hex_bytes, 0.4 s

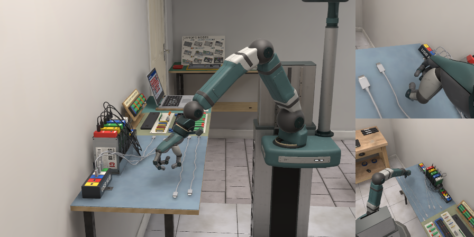R -50 625 1421, 3 99 -12, -96 0 -28, 12, tips 18 28 107, 18 66 108, 6 44 75. Base. Camera 681, -1 29 96, 100 2 0

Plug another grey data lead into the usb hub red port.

800800800800800800E0D800800800800800800800800800B52800800
